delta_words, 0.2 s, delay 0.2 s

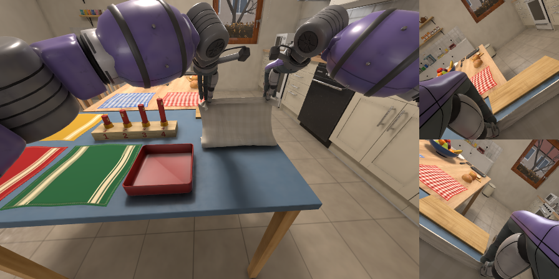R 200 160 504, -1 98 20, -6 -20 98, 0, tips 13 36 125, 19 48 125, 5 48 125, -13 47 122. L 0 161 486, -1 98 21, 6 21 -98, 0, tips 14 -35 125, 17 -50 125, 3 -47 125, -12 -47 122. Base. Camera 333, 0 57 82, 100 0 0

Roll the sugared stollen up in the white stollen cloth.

R left 1 down 30 away 36 tipaway 4t505527489i500485494m500494497r500500500 L left 4 down 30 away 37 tipaway 3t503473489i503514494m501506496r500499500 B500500500
